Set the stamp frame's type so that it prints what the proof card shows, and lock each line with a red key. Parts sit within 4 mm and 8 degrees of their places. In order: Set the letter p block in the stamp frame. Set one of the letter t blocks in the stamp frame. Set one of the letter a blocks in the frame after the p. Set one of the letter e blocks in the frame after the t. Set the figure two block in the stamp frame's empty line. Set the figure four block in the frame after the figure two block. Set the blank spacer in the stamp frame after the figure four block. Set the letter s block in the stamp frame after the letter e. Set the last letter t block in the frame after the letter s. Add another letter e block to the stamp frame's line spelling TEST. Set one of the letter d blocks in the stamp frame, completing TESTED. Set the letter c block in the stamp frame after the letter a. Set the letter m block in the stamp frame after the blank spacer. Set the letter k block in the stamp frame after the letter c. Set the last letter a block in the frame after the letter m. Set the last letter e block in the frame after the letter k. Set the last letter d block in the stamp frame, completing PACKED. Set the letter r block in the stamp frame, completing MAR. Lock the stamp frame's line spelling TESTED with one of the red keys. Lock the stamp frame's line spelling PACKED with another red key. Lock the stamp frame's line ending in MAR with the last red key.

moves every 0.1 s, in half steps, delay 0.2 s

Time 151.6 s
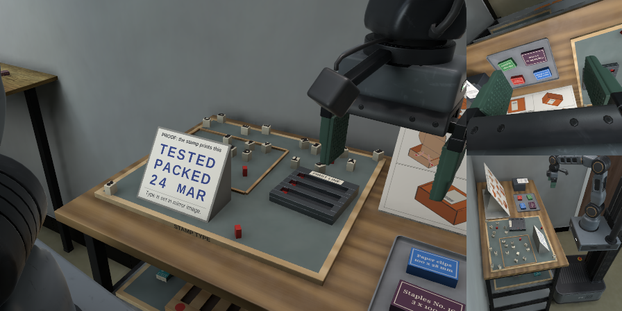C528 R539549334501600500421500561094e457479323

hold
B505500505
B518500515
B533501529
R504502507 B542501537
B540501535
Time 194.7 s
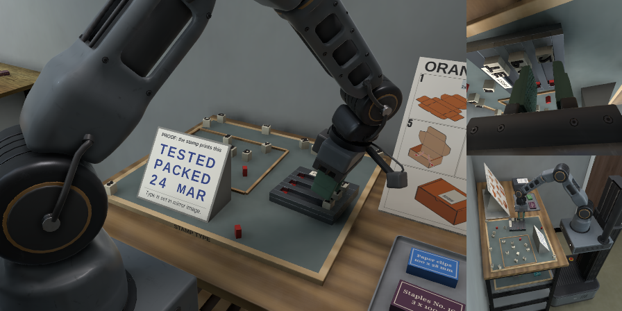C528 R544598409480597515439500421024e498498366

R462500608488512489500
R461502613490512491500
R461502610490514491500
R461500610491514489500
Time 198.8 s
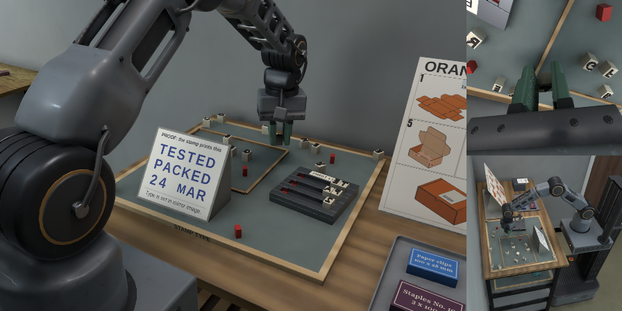C528 R529598449500600500400500509019e487507388

R514498448500578500500
R514498448499578499500
R514498448499578499500
R514498448500578500500
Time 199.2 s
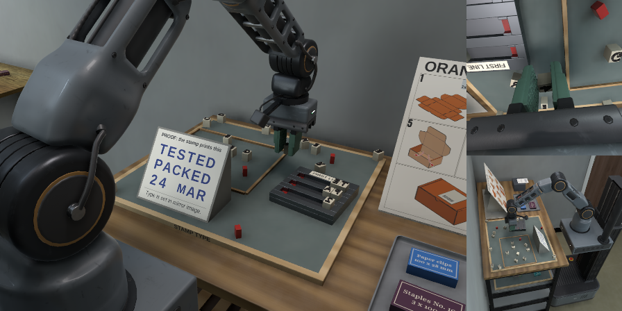C528 R532598437501600500422500562019e488502382

R513500447500578500500
R513498447500578500500
R514498448499578499500
R514498448499578499500
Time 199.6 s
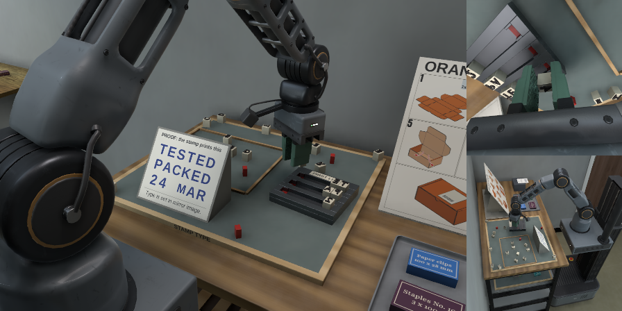C528 R535598426501600500469500595019e489498376

R514498448500578500500
R514498448501578499500
R514500451500574497500
R512502460499562499500
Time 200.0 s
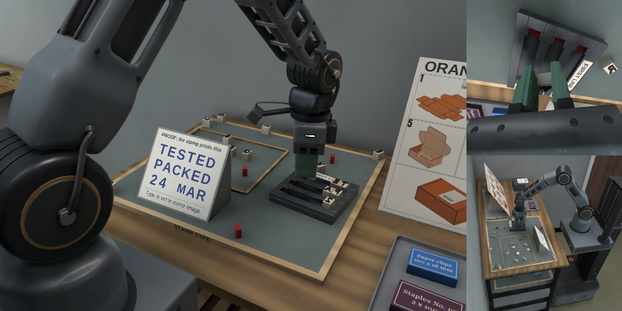C528 R538597415501600500527500596019e489495371

R508506470500546500500
R505508483500526500500
R501510493
R500508500
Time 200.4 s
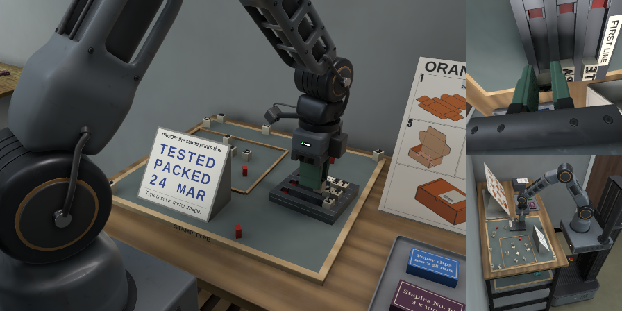C528 R540598408501600500559500581019e490494368

R500504500500500500500
hold
hold
R501508501
R503518503
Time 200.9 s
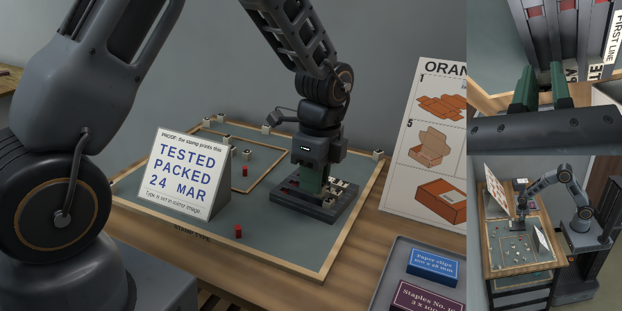C528 R540600408501600499559500580019e490494368

R503520503
R501518499
R501514499
R501514499
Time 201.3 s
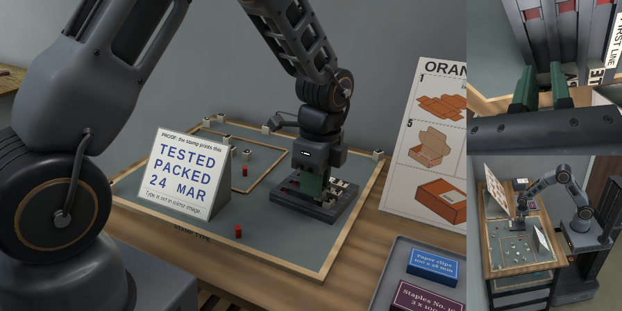C528 R541603408501600499559500580019e492496369

R501512499
R501512499
hold
hold
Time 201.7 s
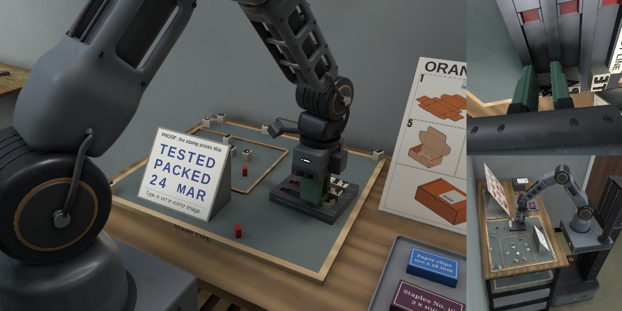C528 R541606408501600499559500580019e493497370

hold
R500500500500500500510
R500500500500500500505
hold
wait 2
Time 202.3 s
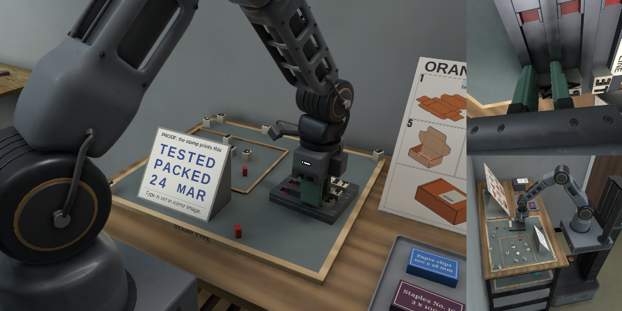C528 R541606408501600499559500580019e493497370

hold
R499498501
R499486501
R497472503500498500500
R484464515500490500500
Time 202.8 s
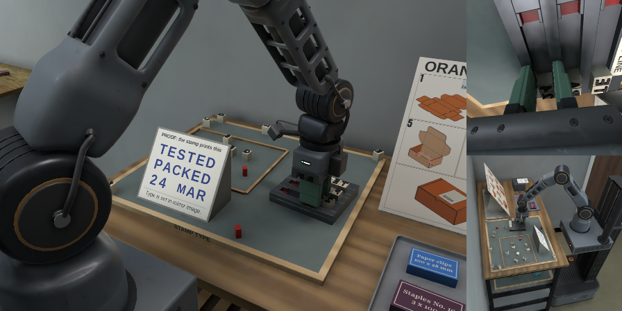C528 R541605408501600499559500580024e493497370

R465466533500480500505
R442478556500466500500
R426492574500454500500
R417498581499448501500
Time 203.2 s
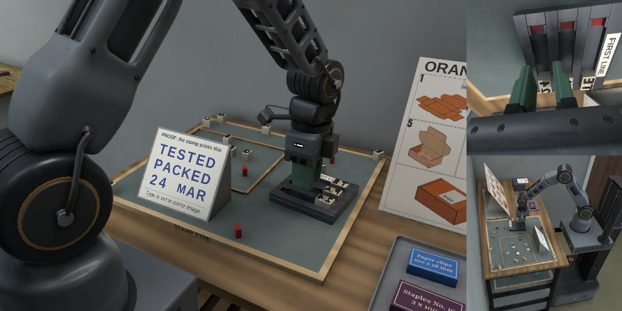C528 R534599415501600500547500588024e487494371

R413498586500446503500
R413498586500446503500
R413498586501448501500
R413500586501448501500
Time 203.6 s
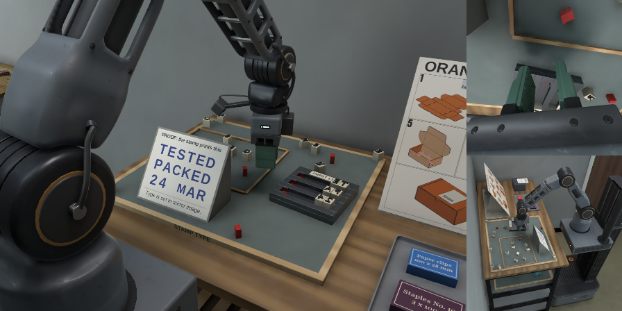C528 R516598433501600499509501600029e479495379

R412500587501446501500
R413500586501446501500
R417500581499448501500
R432502568499458501500
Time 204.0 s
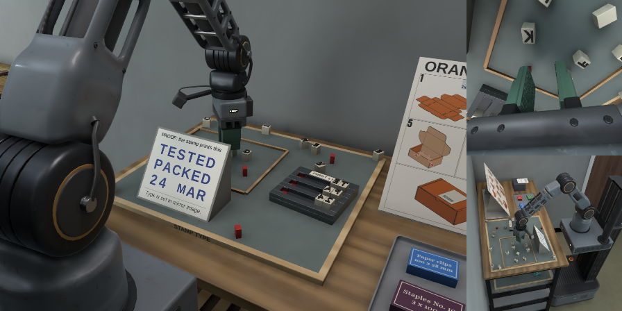C528 R497598451501600500470500595029e472499387

R449504551501468501500
R470506527501482501500
R488508511
hold
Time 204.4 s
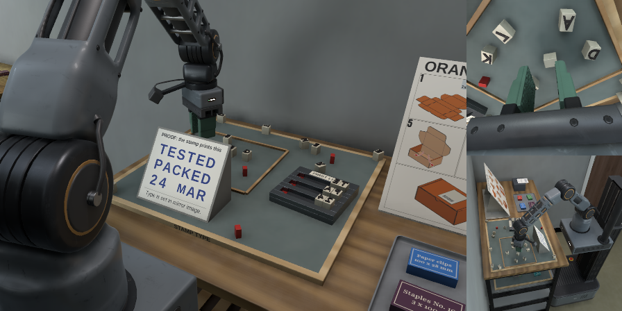C528 R485599463500600500447501585029e467503394

hold
hold
R501518499
R501534499503500500500
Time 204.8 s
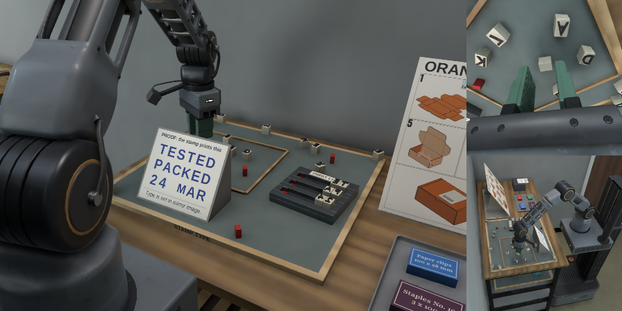C528 R485599463500600500447500585029e467504394

R500540500
R500534500
R500526500
R500516500
